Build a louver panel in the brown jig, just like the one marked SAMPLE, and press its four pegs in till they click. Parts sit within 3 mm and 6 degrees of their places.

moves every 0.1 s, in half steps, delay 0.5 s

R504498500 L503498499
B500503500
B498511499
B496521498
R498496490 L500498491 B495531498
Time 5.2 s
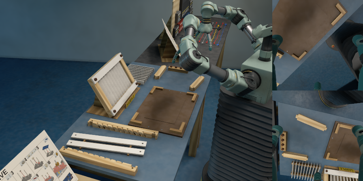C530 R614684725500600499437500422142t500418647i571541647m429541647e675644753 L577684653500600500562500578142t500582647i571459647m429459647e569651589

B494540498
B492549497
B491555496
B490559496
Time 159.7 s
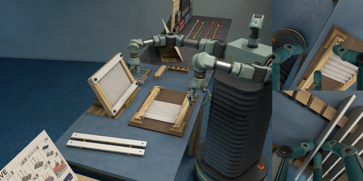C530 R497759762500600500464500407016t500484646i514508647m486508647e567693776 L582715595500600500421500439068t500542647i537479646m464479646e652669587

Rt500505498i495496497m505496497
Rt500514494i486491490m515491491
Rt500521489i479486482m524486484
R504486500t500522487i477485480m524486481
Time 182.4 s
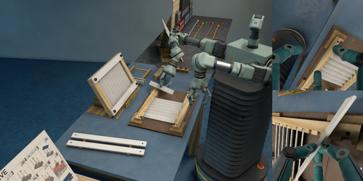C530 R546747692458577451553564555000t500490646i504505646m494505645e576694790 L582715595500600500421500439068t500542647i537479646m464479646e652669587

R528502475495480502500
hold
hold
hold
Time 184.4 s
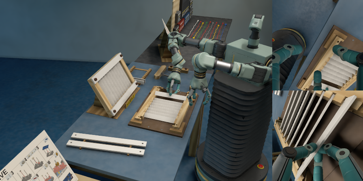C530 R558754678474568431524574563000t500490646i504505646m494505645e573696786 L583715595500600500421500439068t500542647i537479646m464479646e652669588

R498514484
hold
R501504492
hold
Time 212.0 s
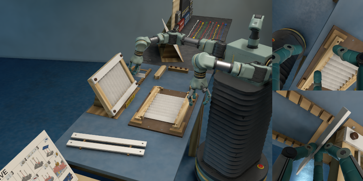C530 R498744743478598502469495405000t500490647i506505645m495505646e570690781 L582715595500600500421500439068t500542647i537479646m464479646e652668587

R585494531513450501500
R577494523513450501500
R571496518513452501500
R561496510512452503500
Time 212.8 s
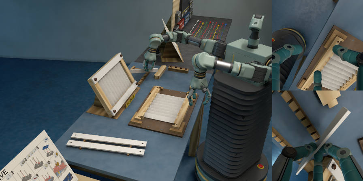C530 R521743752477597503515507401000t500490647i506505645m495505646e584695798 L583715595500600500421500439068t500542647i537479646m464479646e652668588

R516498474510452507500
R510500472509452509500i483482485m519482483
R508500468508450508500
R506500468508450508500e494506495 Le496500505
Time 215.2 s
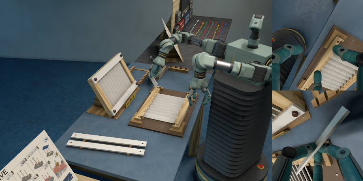C530 R531745726462586468587546518000t500489647i506504645m495504646e592699805 L582715595500600500421500439068t500542647i537479646m464479646e652668588

R532502457491450511500
R543502451491450509500
R555504446490450509500
R568506441490450507500
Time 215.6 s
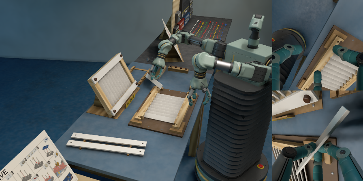C530 R531746721467583456576551539000t500489647i506504646m495504646e592699805 L582715595500600500421500439068t500542647i537479646m464479646e652668588

R580506437490452507500t500525483i487482488m515481485
R590506435489454506500
R596506436489456506500
R589506443491462505500
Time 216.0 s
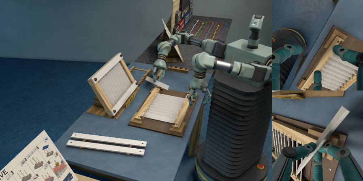C530 R537747712477579443558558558000t500489647i506504646m495504646e591699804 L582715595500600500421500439068t500542647i537479646m464479646e652668588

R575504455492470503500
R550502472t500526483i488482488m514481486
hold
hold
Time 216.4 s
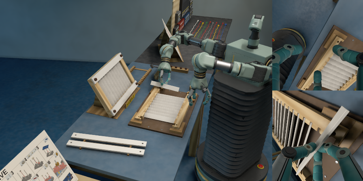C530 R548748703489576436542562566000t500489647i506504646m495504646e589699803 L582715595500600500421500439068t500542647i537479646m464479646e652668588

R505496498500498500500
hold
R503496499
hold
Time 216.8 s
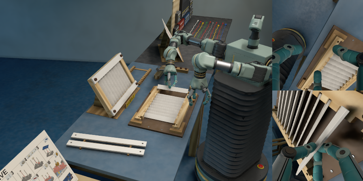C530 R559749696497573432530566569000t500489647i506504646m495504646e587698801 L582715595500600500421500439068t500542647i537479646m464479646e652668588

R503498497492502503500m513480486
R504500495485504504500
R503506497483504503500
R503510499
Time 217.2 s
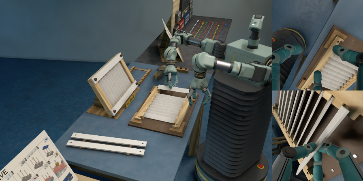C530 R560749695498573432529566569000t500489647i506504646m495504646e587698801 L582715595500600500421500439068t500542647i537479646m464479646e652668588

R503514499
R503516499
R500512500
R497506501
R499504502502500505500
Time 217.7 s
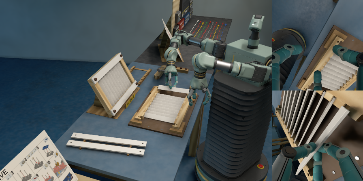C530 R560749694496569428529570565000t500489647i506504646m495504646e588699802 L582715595500600500421500439068t500542647i537479646m464479646e652668588

R500504500503500508500
R502506496
R501508492
R501512487
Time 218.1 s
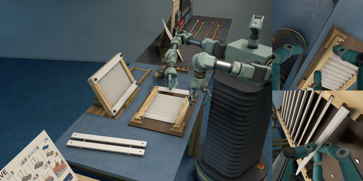C530 R560752694496567426529572563000t500489647i506504646m495504646e588699802 L582715595500600500421500439068t500542647i537479646m464479646e652668588

R498514484
R497514483
R497514483
R497512483t500527482
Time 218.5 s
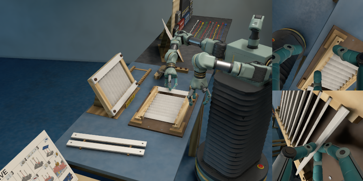C530 R559753695494568427527572564000t500489647i506504646m495504646e588699802 L582715595500600500421500439068t500542647i537479646m464479646e652668588

R498512484
R499508487
hold
hold
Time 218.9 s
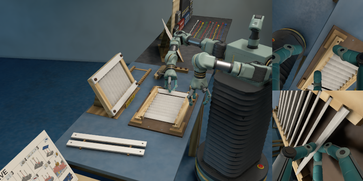C530 R558756692494568427527572564000t500489647i506504646m495504646e586699800 L582715595500600500421500439068t500542647i537479646m464479646e652668588

hold
hold
Rt500514492i493492495m508492494
Rt500501500i499500500m501500500
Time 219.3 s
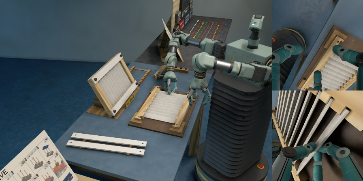C530 R557758690494568427527572564000t500489647i506504646m495504646e583699797 L582715595500600500421500439068t500542647i537479646m464479646e652668588

Rt500498500i501501500m499501500
Rt500497500i503501500m498501500
Rt500497499i503501499m497501499
Rt500495499i506502499m492503499
Ri507503500m491503500
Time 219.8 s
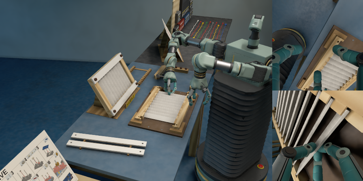C530 R557759689494568427527572564001t500489647i506504646m495504646e583699797 L582715595500600500421500439068t500542647i537479646m464479646e652668588

Rt500499500i505502501m494502501
hold
hold
R502488510
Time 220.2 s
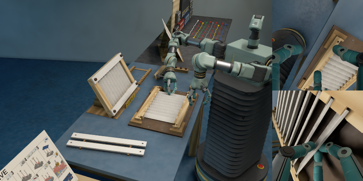C530 R557759689494568427527572564008t500485647i509506646m492506646e583699797 L582715595500600500421500439068t500542647i537479646m464479646e652668588

R504474526
R506454536
R506436536
R503436537504494500500t500492500i507505500m493504500
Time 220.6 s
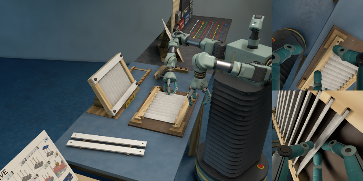C530 R557759689494568427527572564018t500483647i515508646m485508647e583699797 L582715595500600500421500439068t500542647i537479646m464479646e652668588

R498450545509484500500t500483500i515509500m486509500
R492470558516474498500t500476500i521512500m479512500
R488484571521464498500
R488492582522458499500
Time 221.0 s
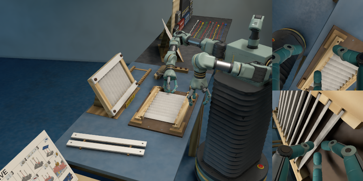C530 R557755693493568427527572564018t500483647i515508647m485508647e586699800 L582715595500600500421500439068t500542647i537479646m464479646e652668588

R487494588523456502500
R489494589525456502500
R489496589524454504500
R487498588525454507500
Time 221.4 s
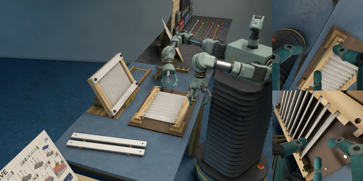C530 R557748701500572431521568570053t500464647i530517647m471517647e590699803 L583715595500600500421500439068t500542647i537479646m464479646e652668588

R487498588525454509500
R487498588524454511500
R487498588523456512500
R487498588523456512500
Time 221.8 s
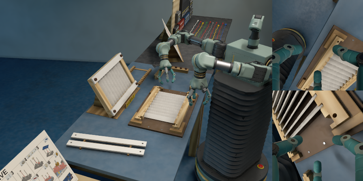C530 R555748717516581444501557582068t500458647i536521647m464521647e591698804 L582715595500600500421500439068t500542647i537479646m464479646e652668588

R487498588522456514500
R490500587521454516500
R488500587521454518500e506502505
R490500587518454519500e511502509
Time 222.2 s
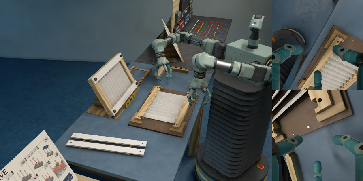C530 R553748730523588457480547586068t500458647i536521647m464521647e591697804 L582715595500600500421500439068t500542647i537479646m464479646e652668588

R490498587518454519500e517502512
R490498587515454520500e523498517
R490498585513454521500e527496518
R490498585512454523500e533496524
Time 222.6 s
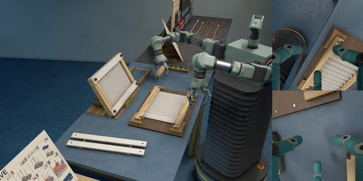C530 R551748744524593474457535583068t500458647i536521647m464521647e591697804 L582715595500600500421500439068t500542647i537479646m464479646e652668588

R490500585512456523500e539498526
R492500586510456522500e541498525
R492500582508458521500
R493498574506462520500
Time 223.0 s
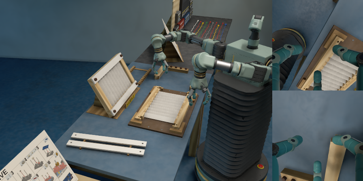C530 R549749758519597488434522572068t500458647i536521647m464521647e594697807 L582714595500600500421500439068t500542647i537479646m464479646e652668588

R495498561503468517500
R497498542503476512500
R500498524501486507500
hold
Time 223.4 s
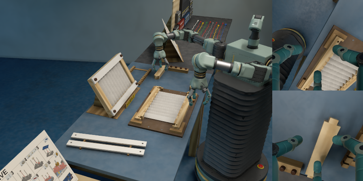C530 R547749772509600497417509555068t500458647i536521647m464521647e601696811 L582715595500600500421500439068t500542647i537479646m464479646e652668588

hold
R502496501
hold
hold
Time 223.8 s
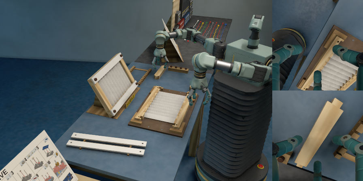C530 R546750782501600500408501539068t500458647i536521647m464521647e608696815 L583715595500600500421500439068t500542647i537479646m464479646e652668588

R503512499
R503526499
R503538499
R502542501e499514497
R504544502e498514499
R504542502e497516497
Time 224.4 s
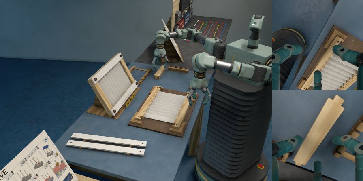C530 R546750783500600500408500538068t500458647i536521647m464521647e609696815 L582715595500600500421500439068t500542647i537479646m464479646e652668588

R504528502
R502514501
hold
Rt500504500i496498500m504498500
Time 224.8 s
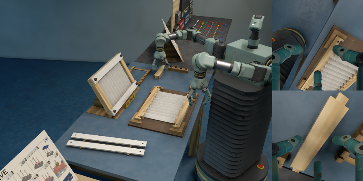C530 R546756783500600500408500538068t500458647i536521647m464521647e609697815 L582715595500600500421500439068t500542647i537479646m464479646e652668588

Rt500505500m505497500
Rt500505500i496498500
Rt500505500i496498500m505497500
Rt500501500i496498500m505497500
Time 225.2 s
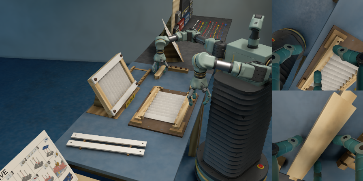C530 R546761783500600500408500538068t500458647i536521647m464521647e609698815 L582715595500600500421500439068t500542647i537479646m464479646e652668588

Rt500499500i496498500m505497500
Rt500499500i496497500m501500500
Ri496497500
Ri496497500
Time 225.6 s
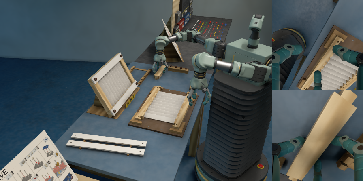C530 R546761783500600500408500538058t500463647i532519647m468518647e609699815 L583715595500600500421500439068t500542647i537479646m464479646e652668588

Ri495497500
Ri495497500m499500500
Ri495497500
Ri498498500
Rt500505499i496496498m505497498
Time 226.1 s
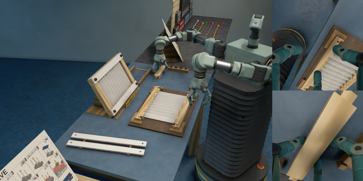C530 R546761783500600500408500538053t500462647i528516647m471517647e609699815 L582715595500600500421500439068t500542647i537479646m464479646e652668588

R503492499t500508498i493494496m509495497
R503472499t500507498
R503448499t500507499i495494498m505496499
R503428499i497495499m502496500
R505418498500502500500m500496500
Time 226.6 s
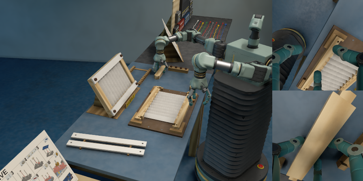C530 R546761783500600500408500538051t500462647i524515648m470517647e609699815 L582715595500600500421500439068t500542647i537479646m464479646e652668588

R508422486502508501500t500507498i498494498e489488495
R511434470502516501500
R517456446503528503500
R522476426503538503500
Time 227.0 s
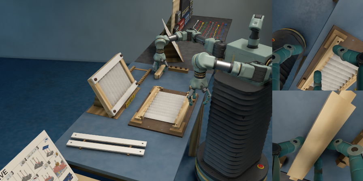C530 R546757783500600500408500538044t500463647i521514646m477515645e609697815 L582715595500600500421500439068t500542647i537479646m464479646e652668588

R527490414503546503500i499494499m500496499
R529494406503550503500
R530496404505552504500
R531498402505552504500
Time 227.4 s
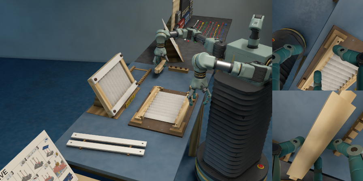C530 R547747781500600500409499541044t500462647i521514646m476515646e609695815 L583715595500600500421500439068t500542647i537479646m464479646e652668588

R531498402505552504500
R531498402505552502500
R531498402504552502500
R531498402504552502500
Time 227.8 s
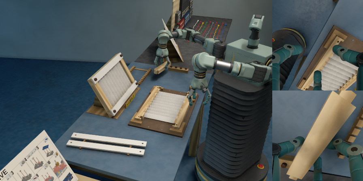C530 R550744767498600503423496563045t500462647i521514646m476514646e602696811 L582715595500600500421500439068t500542647i537479646m464479646e652668588

R531498402504552502500
R531498402505552502500
R530498404506554501500
R530498404506554501500e428490411
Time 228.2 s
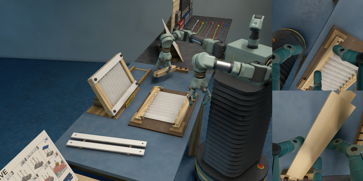C530 R553744753497600506441493580045t500462647i521514646m476514645e595696807 L582715595500600500421500439068t500542647i537479646m464479646e652668588

R528498403504554500500e431488408
R529496401504552500500
R529496401504552500500
R530496404504552500500
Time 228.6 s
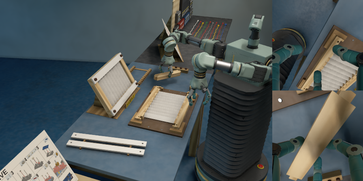C530 R557745738499600510465490593045t500462647i521514646m476514645e583695797 L582715595500600500421500439068t500542647i537479646m464479646e652668588

R529498406505552498500
R526498411505548498500
R523498423503542497500
R521498439503532499500
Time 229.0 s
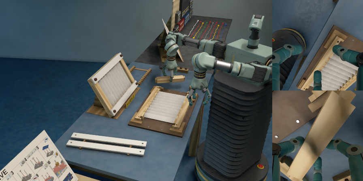C530 R561745722502599513493487599044t500462647i521514646m476514645e571693784 L582715595500600500421500439068t500542647i537479646m464479646e652668588

R514498463500520500500t500508498i500494499m499496500
hold
R505496494
R503496497500502500500
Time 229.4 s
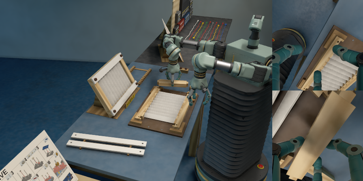C530 R565745707507599515521484596044t500462647i521514646m476514645e563693768 L582715595500600500421500439068t500542647i537479646m464479646e652668588

hold
hold
R503502499
R503506499500502500500
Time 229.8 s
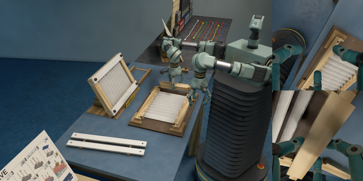C530 R567745699510598515534483592045t500462647i521513646m476514646e560695761 L582715595500600500421500439068t500542647i537479646m464479646e652668588

R503510499499502497500
R503512499
R503514499499502497500
R503512499
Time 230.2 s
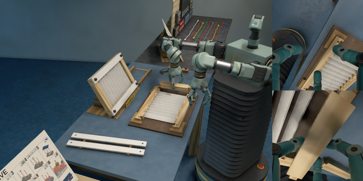C530 R567745699510598515535483592045t500462647i521513646m476514646e560695760 L582715595500600500421500439068t500542647i537479646m464479646e652668588

R502508501
R499504502
R499504502500500504500
R500504500501500507500
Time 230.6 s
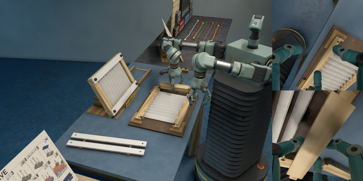C530 R567747699511598514536483592045t500462647i521513646m476514646e560696760 L582715595500600500421500439068t500542647i537479646m464479646e652668588

R503504497
R502500495502500505500
R503500493
R501498494499500502500
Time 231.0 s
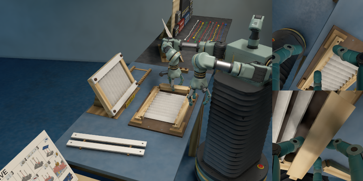C530 R567749699512598514536483592045t500462647i521513646m476514646e560697761 L582715595500600500421500439068t500542647i537479646m464479646e652668588

R503500499491500505500
R503504503482500507500
R506508507474500510500
R508510508472500509500
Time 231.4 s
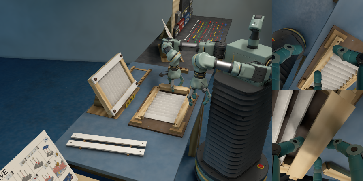C530 R566750699509599515536483592045t500462647i521513646m476514646e560697760 L582715595500600500421500439068t500542647i537479646m464479646e652668588

R506508507479500508500
hold
hold
hold
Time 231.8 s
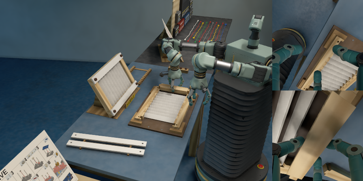C530 R566751699506599510537488592045t500462647i521514646m476514646e561699764 L582715595500600500421500439068t500542647i537479646m464479646e652668588

hold
hold
R503502499
R503508499
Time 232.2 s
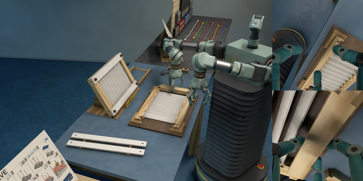C530 R567753699502600499537500593045t500462647i521514646m476514646e563700769 L582715595500600500421500439068t500542647i537479646m464479646e652668588

R502514501498500499500
R502518501
R502520501
R504518500500500500500
R504514500
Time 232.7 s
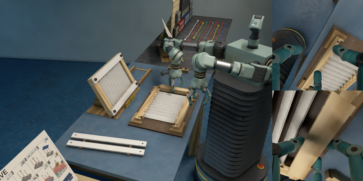C530 R567753699502600499537500593045t500462647i521514646m476514646e563700770 L582715595500600500421500439068t500542647i537479646m464479646e652668588

hold
hold
hold
Rt500506499i499496500m500497500
